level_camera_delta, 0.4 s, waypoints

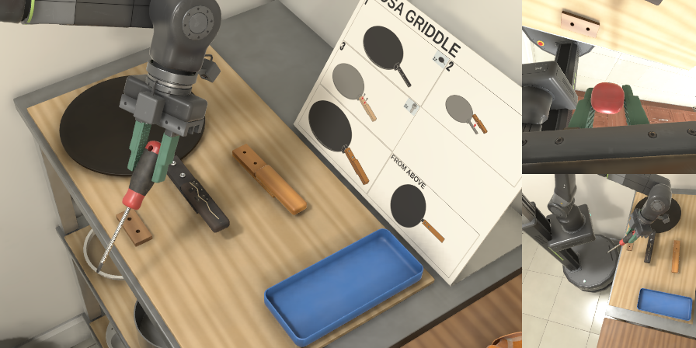R -161 819 775, -28 85 -44, 85 0 -53, 33. Camera 996, 0 73 68, 100 0 0

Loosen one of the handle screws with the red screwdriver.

R497471526516547485490
